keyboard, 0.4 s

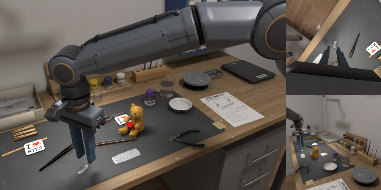R -159 496 508, 1 100 1, -87 0 49, 28. Camera 544, 0 51 86, 100 0 0

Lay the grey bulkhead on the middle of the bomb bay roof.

> a9 f17 s6 e1
